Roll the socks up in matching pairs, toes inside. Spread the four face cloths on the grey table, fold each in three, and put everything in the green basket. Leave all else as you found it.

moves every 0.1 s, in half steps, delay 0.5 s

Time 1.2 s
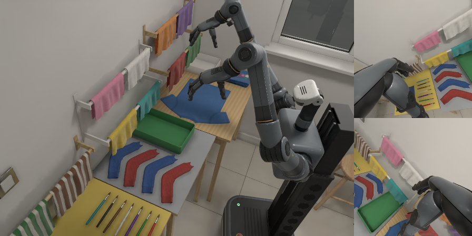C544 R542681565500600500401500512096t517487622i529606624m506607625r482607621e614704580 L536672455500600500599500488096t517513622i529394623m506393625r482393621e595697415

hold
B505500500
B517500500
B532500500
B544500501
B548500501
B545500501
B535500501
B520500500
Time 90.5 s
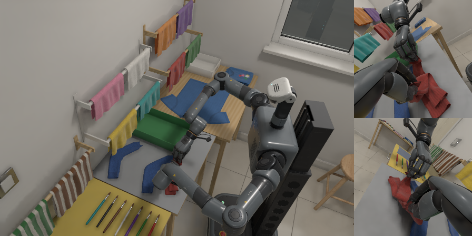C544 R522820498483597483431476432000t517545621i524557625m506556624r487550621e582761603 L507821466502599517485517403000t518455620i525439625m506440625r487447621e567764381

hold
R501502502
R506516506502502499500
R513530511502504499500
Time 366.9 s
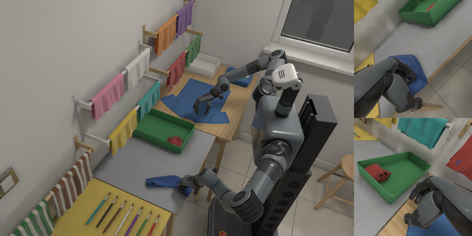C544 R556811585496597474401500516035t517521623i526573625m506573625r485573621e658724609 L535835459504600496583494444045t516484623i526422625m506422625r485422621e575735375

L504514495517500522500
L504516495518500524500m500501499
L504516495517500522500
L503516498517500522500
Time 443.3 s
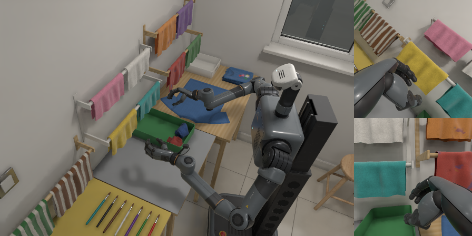C544 R509789589424563482448458574035t517521623i526573625m506573625r485573621e642772611 L485787498459509591591511540033t517478624i526429625m506429625r485429621e586798401

hold
hold
R497502499490502506500 L494500526e495514531
R496502500479502515500r500499500 L490498554e492528562
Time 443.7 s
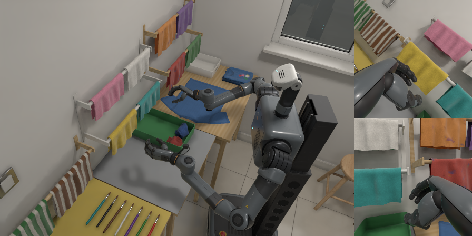C544 R509787590421559486453455575035t517521623i526573625m506573625r485573621e641773611 L485787498459509591591511540033t517478624i526429625m506429625r485429621e586798401

R494504501474502520500i500499500m500499500 L486498564e492530574
R492504502474502520500 L485498562e495526575
R491502501475502517500t500505500i500498500 L486500556e496520574
R488504500475502517500t500501500i500501500 L486498552e496514569
R487504501473502518500i500499500e499562447 L484498548e497510567
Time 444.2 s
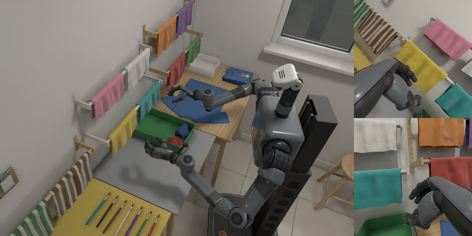C544 R508786589418554482456458579035t517521623i526573625m506573625r485573621e642777609 L484786504459509591591511540033t517478624i526429625m506429625r485429621e585801408

R487502501474502520500m500499500r500499500e495570431 L483500547e498506564
R485502502476502518500i500499500e490570423 L481500543
R483502503475502517500e484566417 L481498539
R482502501475502517500e479558413 L480500533
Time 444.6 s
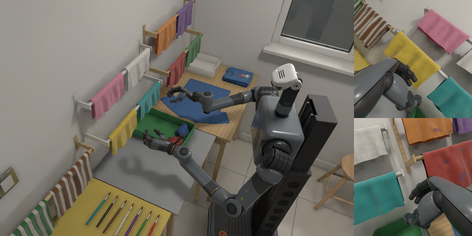C544 R505787590410536474462471588032t517523623i526572625m506572625r485572621e643787601 L480786518460509591591511539033t517478624i526429625m506429625r485429621e584805424

R482502501478504517500e474548416 L479500531t500499500
R480502505485502511500t500501500e473528446 L476500530
R474502508t501500500r500499500e472510484 L472500528r500501500
R471502510t500504500i500498500m500499500e470502501 L470500524i500501500m500501500
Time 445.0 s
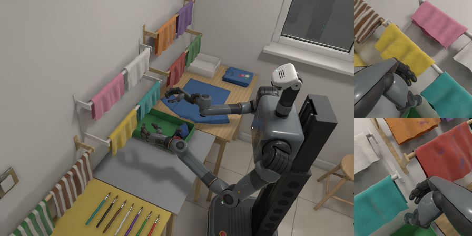C544 R502787590407520470466482592032t517522623i526571625m506571625r485571621e641802585 L476786527459509591591511540033t517478624i526429625m506429625r485429621e582805436

R468500509t500501500i500499500e468498505 L471500522i500499500r500502500
R473498506t500504500i500498500e472498504 L479500519t500499500i500501500r500501500
R480498502t500499500i500501500e480500502 L488500519e488488519
R489500497i500501500e486500499 L496500516e487490505
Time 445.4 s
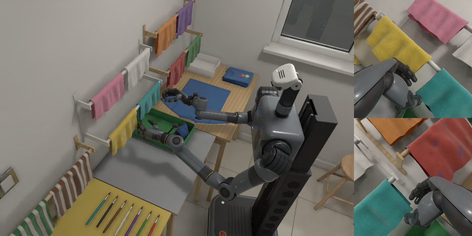C544 R497787592405509469468490594032t517522623i526571625m506571625r485571621e635808574 L470786534459509591591511540032t517477624i526429625m506429625r485429621e578803445

R492500491i500501500e491500496 L502498515e489492502
R492498486e492502493 L506500515e494496501
R490498483e491504492 L507500517e494496501
R490500478e490504490 L508500521e492494502
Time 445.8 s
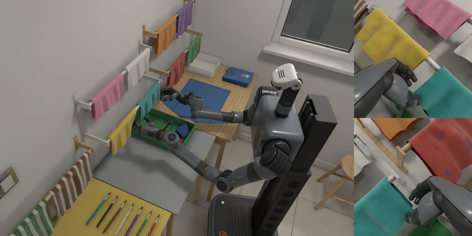C544 R492787593405509469468490594028t517525623i526569625m506570625r485570621e629808575 L466786538459509591591511540031t517477624i526429625m506430625r485430621e576800451

R490500478e491504489 L507498519e492494502
R495500487e493502492 L507500512e497496502
Re499500498
L500500500
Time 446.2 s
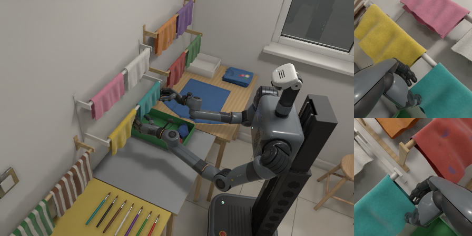C544 R489787589405510469468490594030t517523623i526570625m506570625r485570621e627809573 L467786542459509591591511540030t517477624i526430625m506430625r485430621e574799452

hold
hold
hold
hold
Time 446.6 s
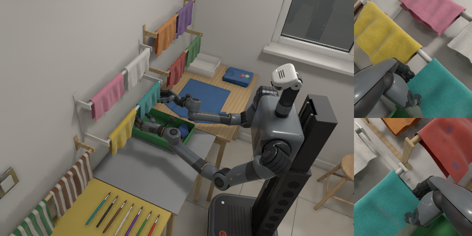C544 R488787587405510469469490594030t517523623i526570625m506570625r485570621e626809572 L468786544459509591591511540030t517477624i526430625m506430625r485430621e573798452

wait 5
R496500493r500498500 L501500502t500497500i500503500m500503500r500502500
R495500487t500506499i500497499m500498499r500495500 L502500503t500494499m500502500r500505500
Rt500502500i500498500m500498500r500498500 Lt500498500i500502500m500502500r500502500
Rt500504500i500496500m500495500r500497500 Lt500498500i500501500r500505500
Rt500502501r500498500 Lt501488497i499507498m500504499r500504500
Rt500504500i500498500m500499500r500496500 Lt502475492i499514496m500508498
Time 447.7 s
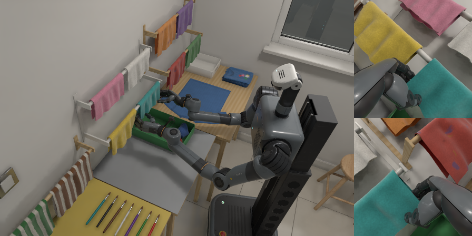C544 R488787587405510469468490594030t517523623i526570625m506570625r485570621e626809571 L468786545459509591591511540029t517476624i526430625m506430625r485430621e573798452

Rt501516496i499492498m500496499r500496500 Lt503470488i499517494m500510496r500503500
Rt500503500i500496500m500497500 Li499513495m500508497r500503500
Rt500501500m500496500r500498500 Lt502483492i499512496m500506498r500503500
Rt500501500m500499500r500497500 Lt502485493r500503500
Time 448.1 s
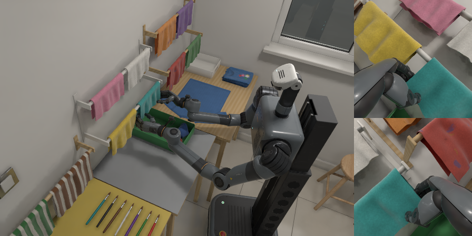C544 R488787586405510469468490594022t517528624i525566624m506566624r486566621e625810571 L468786545459509591591511540016t517468622i525436624m506434624r486436621e573798452

Rt501514496i499493498m500496499r500496500 Lt502486494i499512497r500503500
Rt503524491i499487496m500494498 Lt502484493i499513496m500505499r500503500
Rt503526488i499485494m500492497r500497500 Lt503482492i499515495m500506499
Rt503522489i499486494m500492497r500498500 Lt503480491i499515494m500507498r500503500
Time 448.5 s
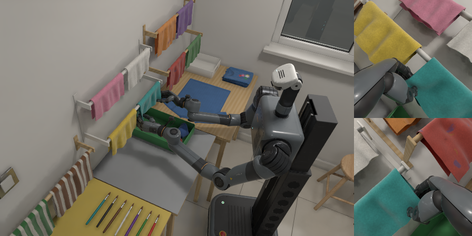C544 R488787586405510469468490594012t517534623i525562624m506563624r486562621e625810571 L468786545459509591591511540000t518456619i525441622m506441622r486439621e573798452

Ri499485494r500498500 Lt503479490i499516494m500507498
Rr500498500 Li499517494r500502500
Rt503521489m500492497 Lm500507497r500502500
Ri499484494r500498500 Lt503478489i499518493m500508497
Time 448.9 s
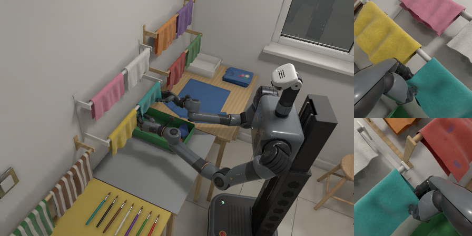C544 R488787586405510469468490594000t517544620i525558623m506559623r486558621e625810571 L468786545459509591591511540000t518456620i525441623m506442623r487443621e573798452

Lr500502500
R500498500t503522489 L502498499501500497500m500508497
R506494499496502493500m500492497r500499500 L506492494498498492500t503477488i498518492
R513488495493502483500 L512488493494498485500r500501500
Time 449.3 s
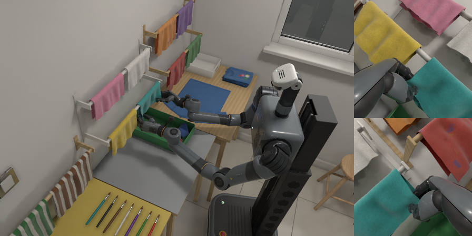C544 R488787586405510469468490594000t518545620i525558623m506559623r487556621e625810571 L468786545459509591591511540000t518456620i525442624m506443623r487445621e573798452

R525482490491500480500i499483493m500491496e514470568 L525482490491500480500m500508496
R533476485491500480500t503523488r500499500e517468562 L536478486490502478500
R542470480492500479500 L546474483490502478500e475488445
R545468478492498479500 L548470479491500480500e474484448
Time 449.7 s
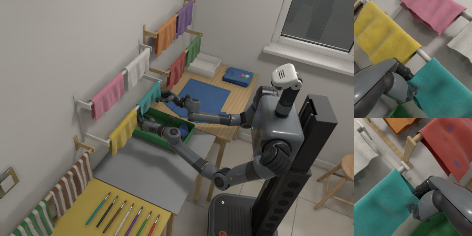C544 R488786585405512470469493595000t517545620i525558624m506558624r487555621e626809573 L468785544459512590591507541000t518456621i525442624m506444624r487447621e573798452

R532480484494498485500 L533480485492500486500
hold
hold
L497500499
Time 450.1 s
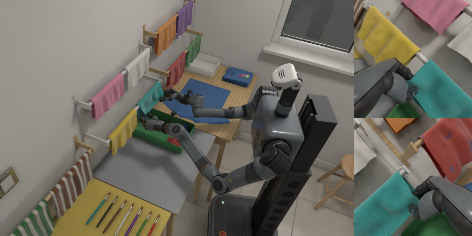C544 R496781582408525468469504595000t517545620i525558624m506558624r487554621e629803585 L477780541462525589592496540000t518456620i524442624m506444624r487448621e569797442

hold
hold
R502498499
hold
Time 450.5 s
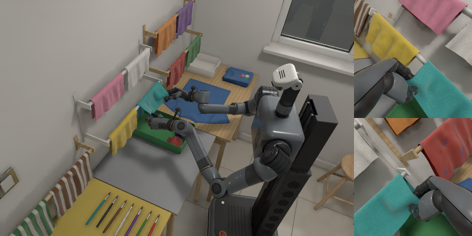C544 R499780581410528467468508595000t517545620i525558624m506558624r487554621e631801588 L480779540463529589591493540000t518456620i524442624m506444624r487448621e567795438

hold
L500500500
hold
hold
